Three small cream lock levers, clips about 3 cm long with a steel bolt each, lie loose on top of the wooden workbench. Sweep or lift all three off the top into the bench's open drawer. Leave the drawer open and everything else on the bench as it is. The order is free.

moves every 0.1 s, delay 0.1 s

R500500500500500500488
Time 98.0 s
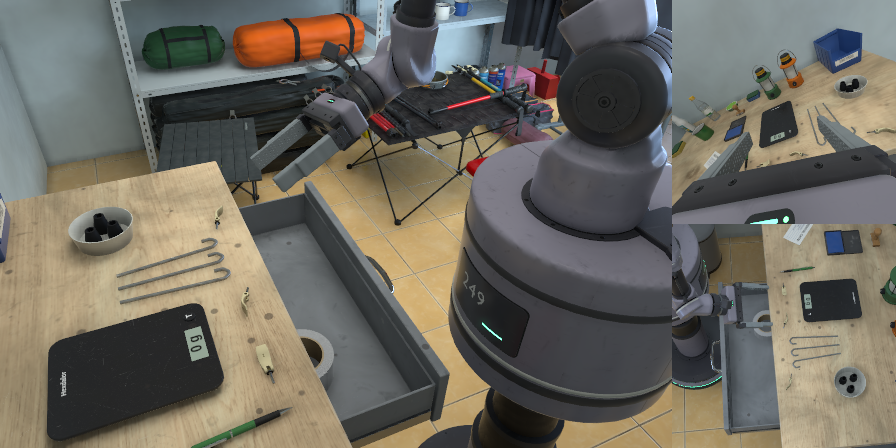C537 R474601411424545454461524589110e541493428

R499505496501498500500
R497512491503496500463
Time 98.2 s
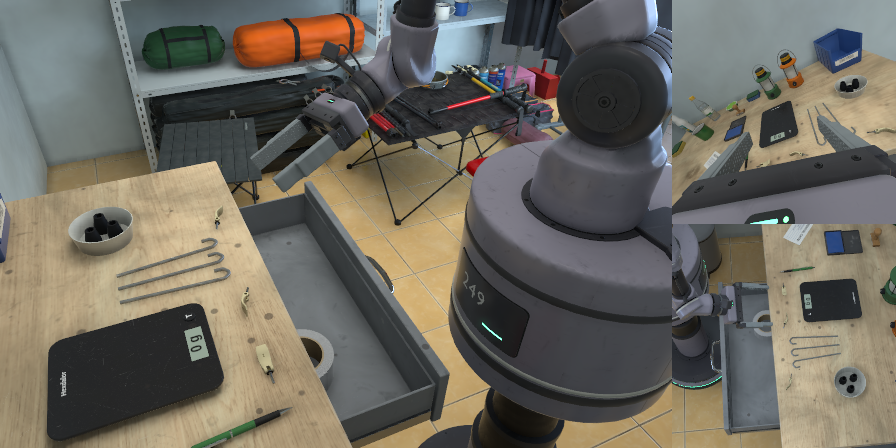C537 R474602410424545453459524588110e540494428

R494522484506493500500
R493531476509489499460
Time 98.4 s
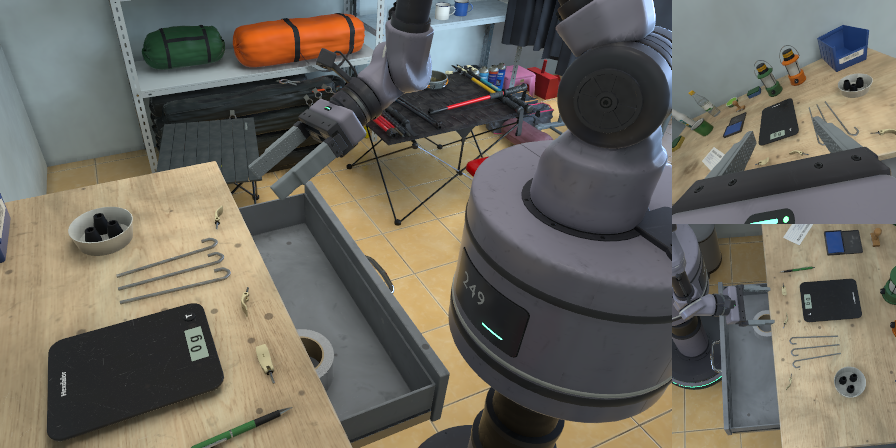C537 R473607407427547451455520587076e536497428

R492536472510488499472
R492538472511487499466
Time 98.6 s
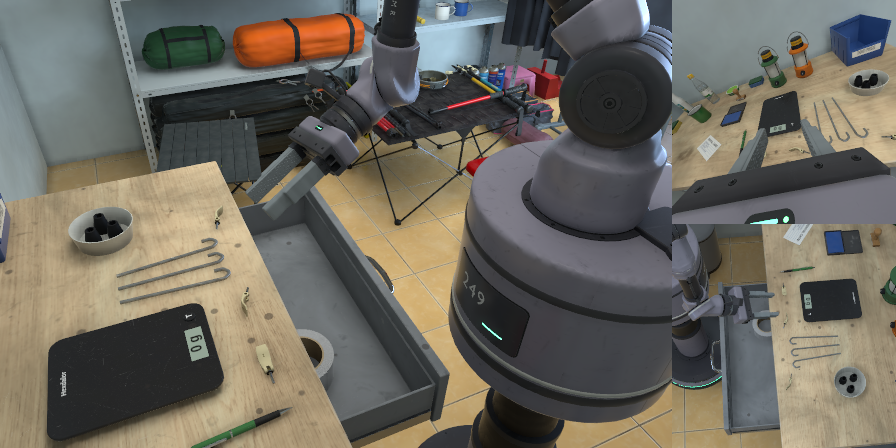C537 R471614401432552448447514584048e530501427

R492537472511487499500
R492536472511488499485
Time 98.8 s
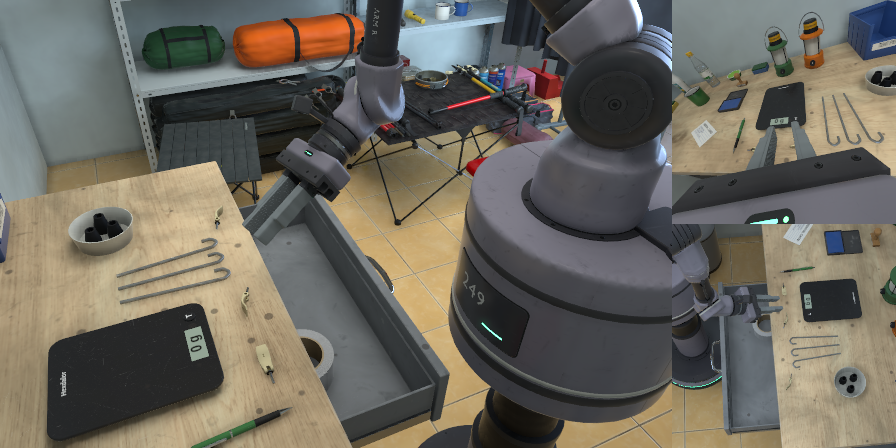C537 R469621396436555446440509580023e526504426

R493531477509490499500
R495523483507492499500
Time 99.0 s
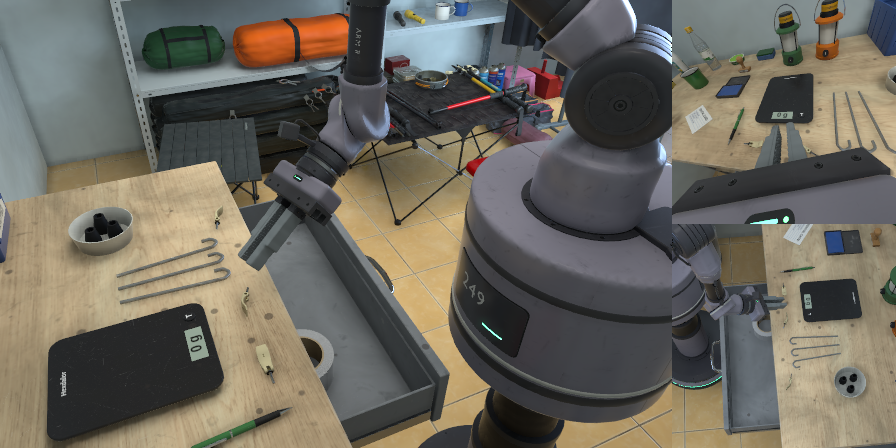C537 R467630389442560445432503574012e518510421

R498513491504495499500
R500505497502498500500
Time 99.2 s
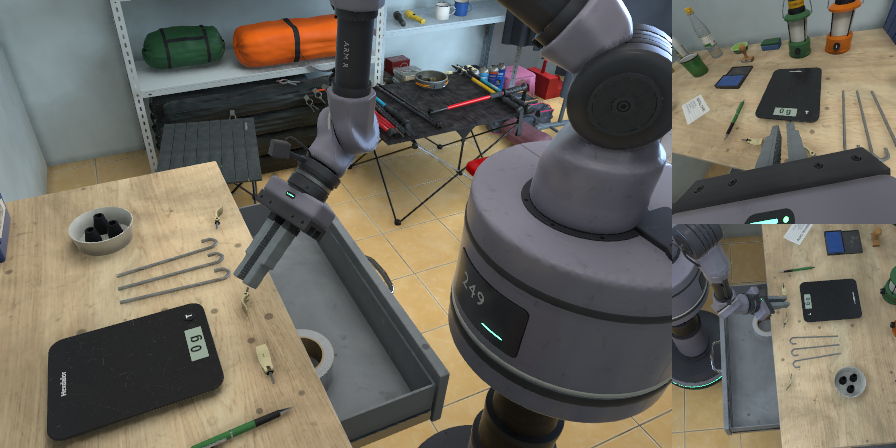C537 R466633387445563444429501571012e516512419

hold
R500500500
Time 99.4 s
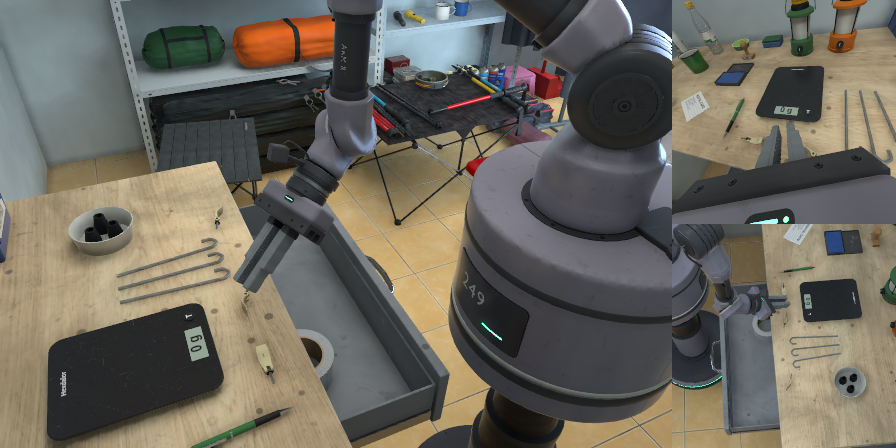C537 R466634386445563445429500570012e516512419

hold
R500502495500501500500
R500506487
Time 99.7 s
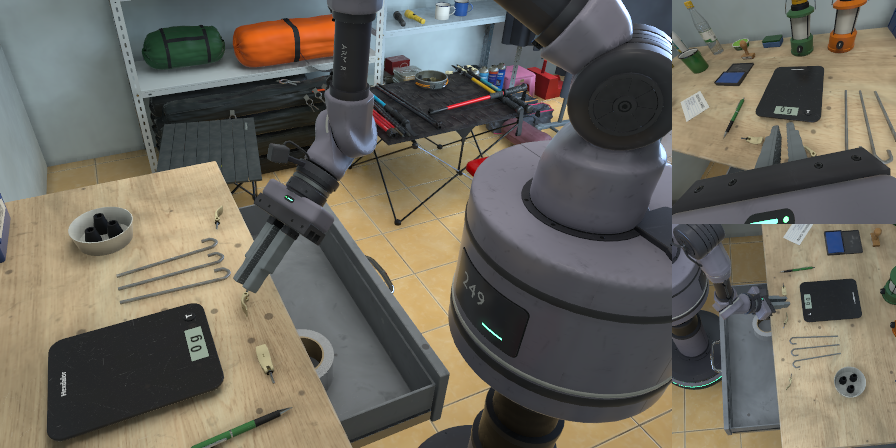C537 R466634386445563445429500571012e515512418

R500511475500501500500
R500516464500502500500
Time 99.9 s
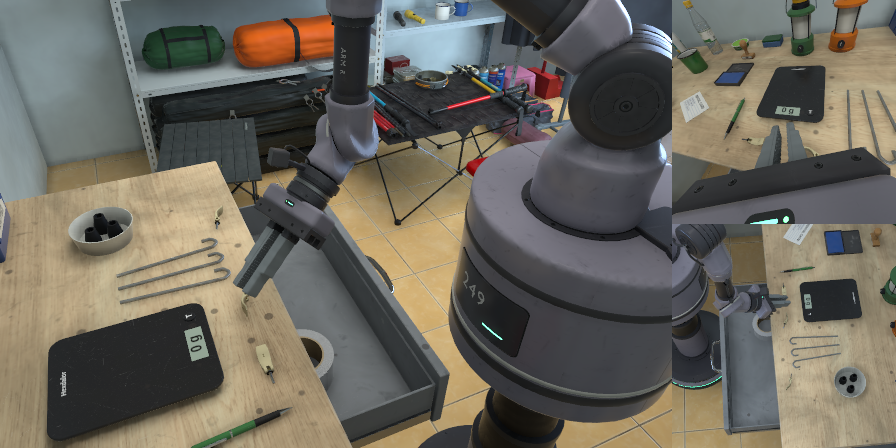C537 R466635382445563445430500571012e512514415

R500519459
R501521459500502500500
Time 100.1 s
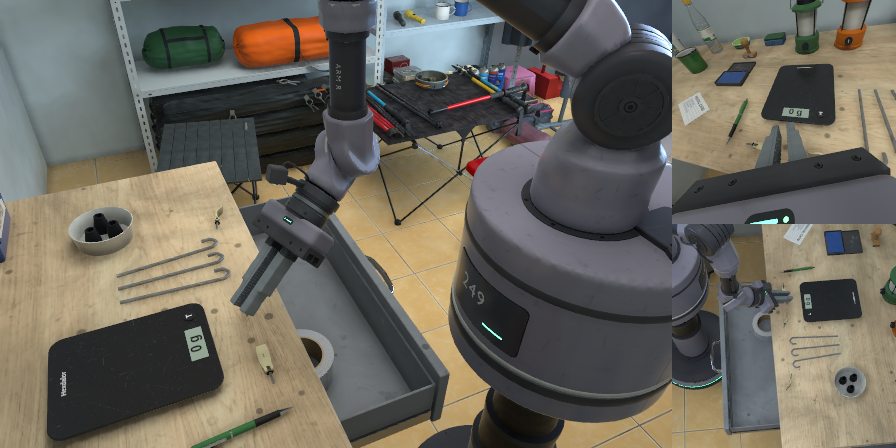C537 R466639374444563446431500572012e508518407

R502522466
R503521475501501500500
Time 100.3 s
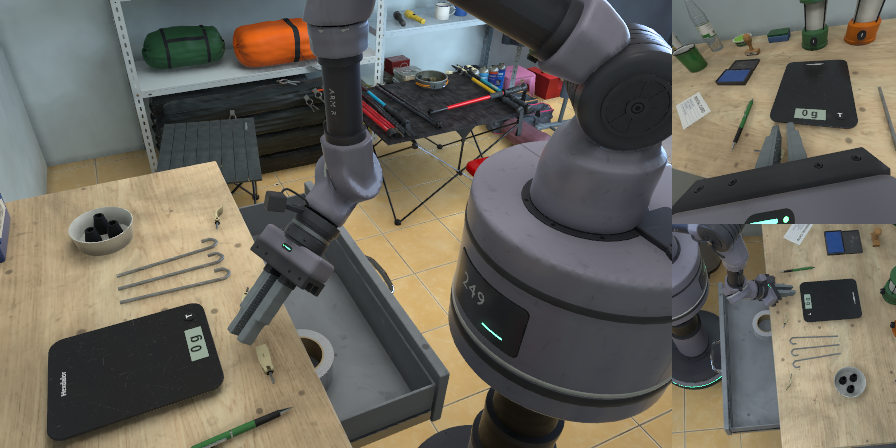C537 R466644365444563447431500573012e504523400

R507515489
R514506503
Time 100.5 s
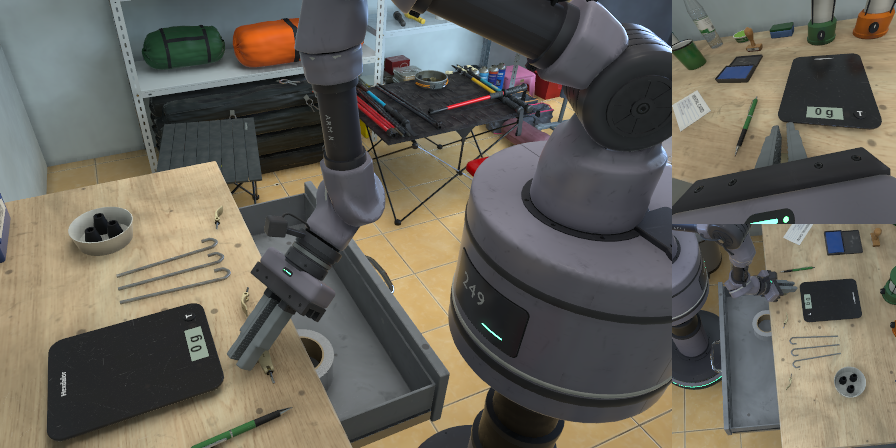C537 R467648361443563447432500573012e502526397

R518501512
R520500514
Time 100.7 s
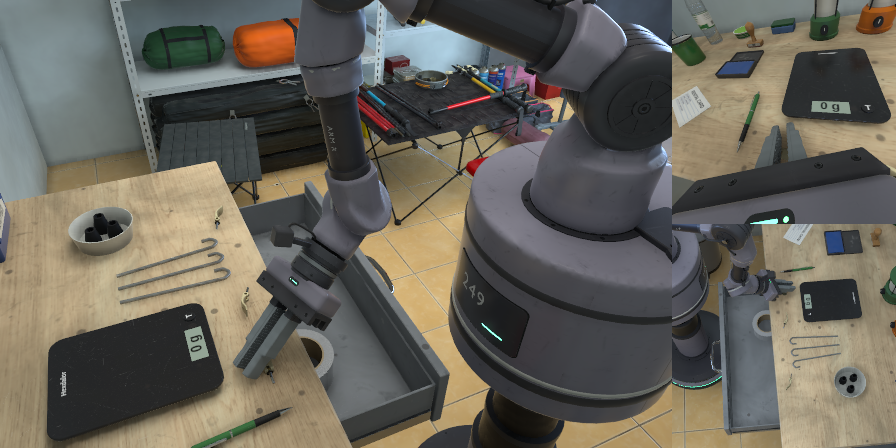C537 R470649362443563448432499573012e503527400

R521501513
R521501513
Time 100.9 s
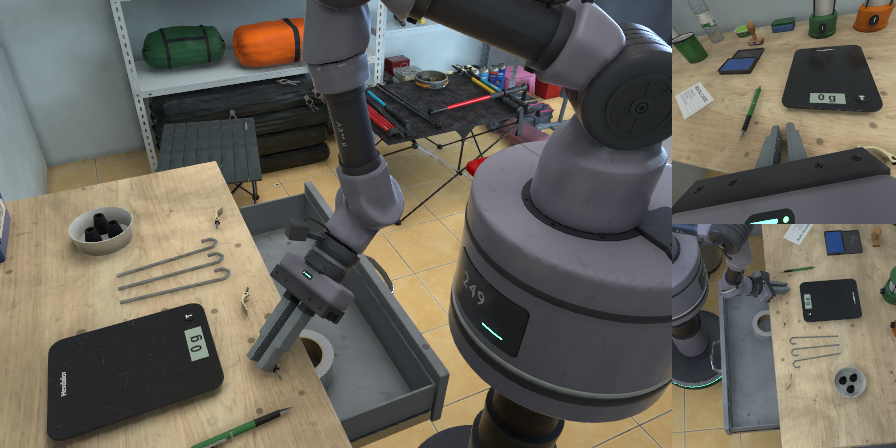C537 R475649365443563448432499573012e503527404

R521501513
R521501513
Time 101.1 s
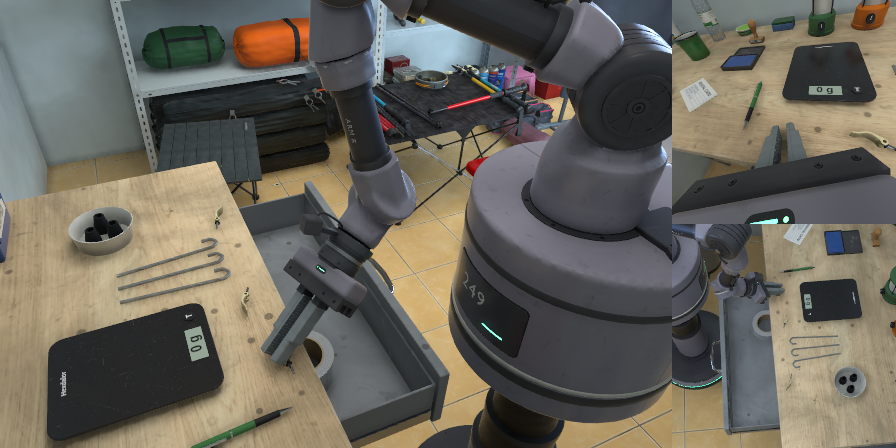C537 R479649368443563448432499573012e504528408

R520501513
R519501512
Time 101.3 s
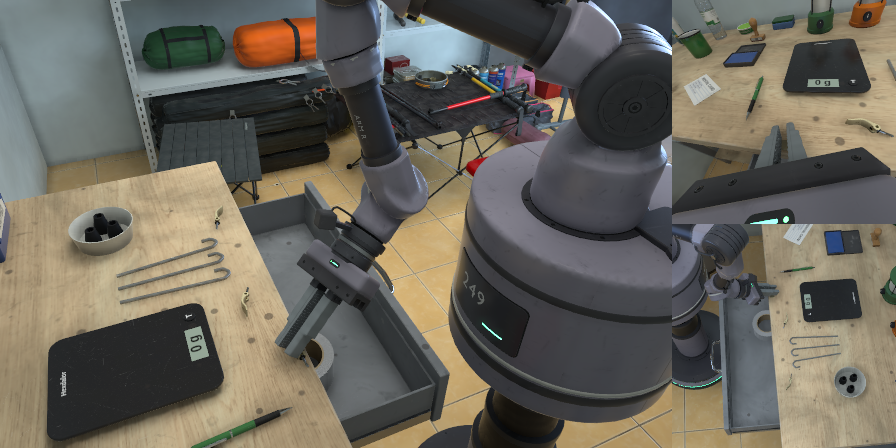C537 R484649371443563448432500573012e504529413

R513501509
hold
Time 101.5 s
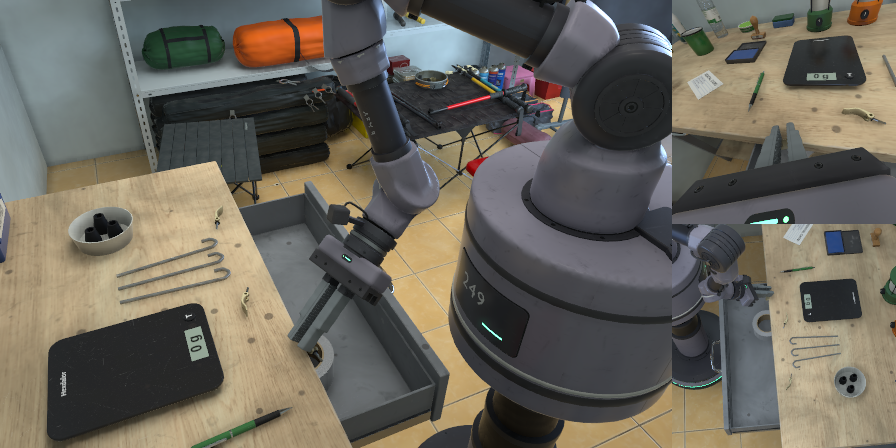C537 R487649373443563448432499573012e505529416

R501501500
hold
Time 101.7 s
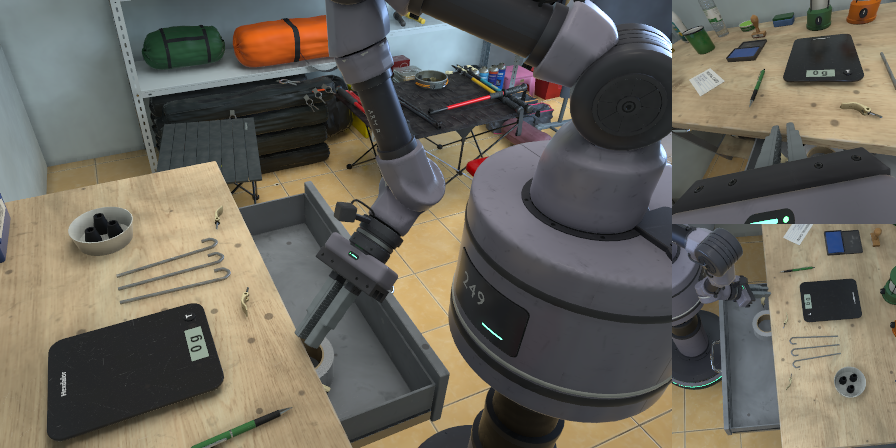C537 R489649374443563448432500573012e505530418

hold
R495493502499503500500
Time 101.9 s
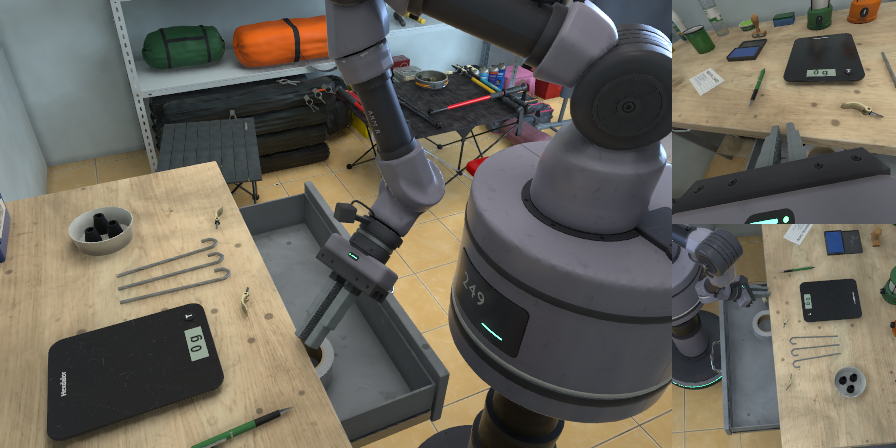C537 R489649374443563448432500573012e505530418

R489487504499506500500
R481485506500509500500
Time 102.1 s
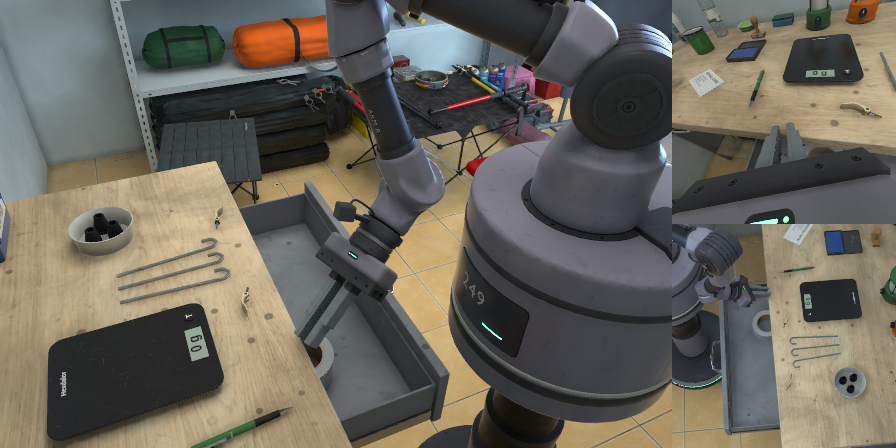C537 R487647375442563449434500575012e506527416

R475487508500513500500
R472491509500515500500
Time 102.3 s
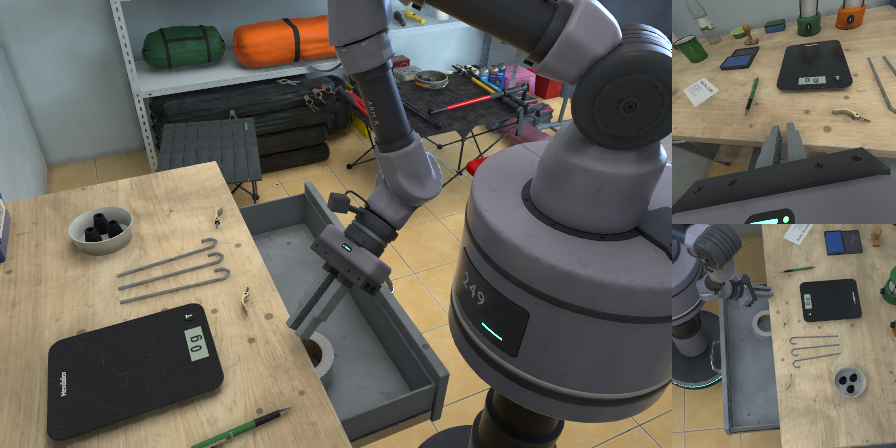C537 R482644376438563453440500580012e507523412

R471494510500515501500
R472496510500515501500
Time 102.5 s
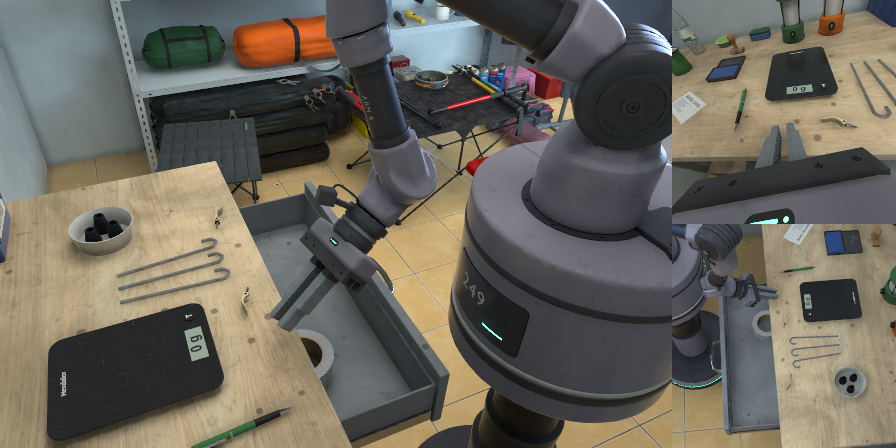C537 R476642378433563460449501586012e507521408

R473497509500515500500
R479497507501512500500
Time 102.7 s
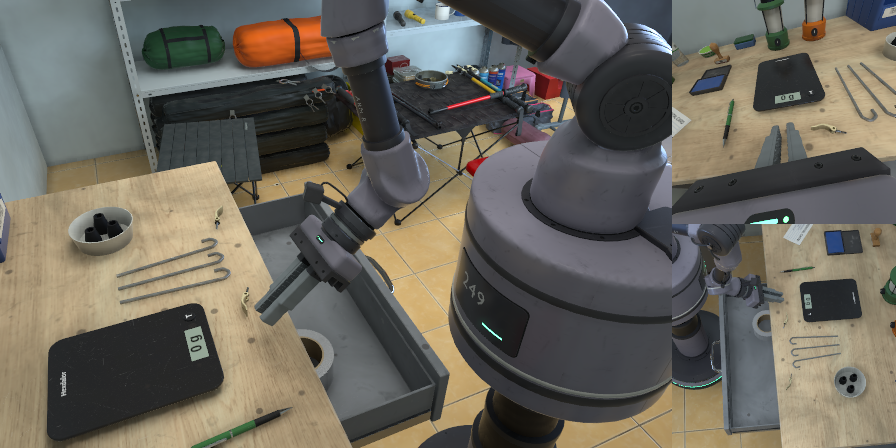C537 R470642380429563467459501591012e506520404

R486498505501509500500
R493499503
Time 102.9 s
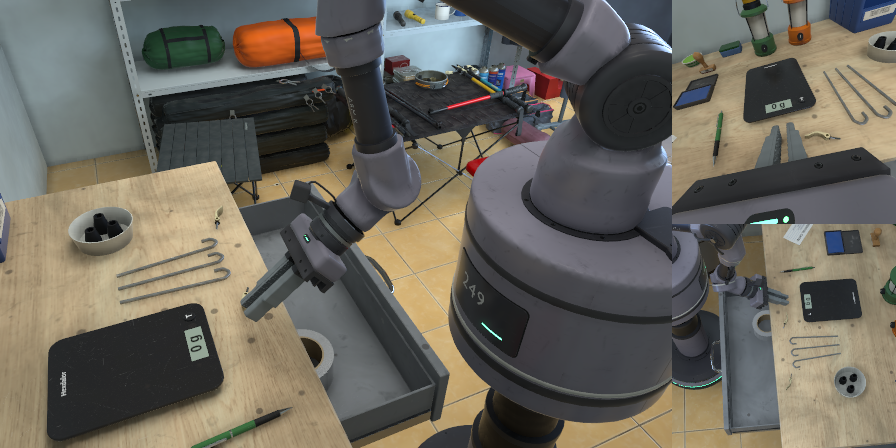C537 R466641382427563473466501594012e506519401

hold
hold
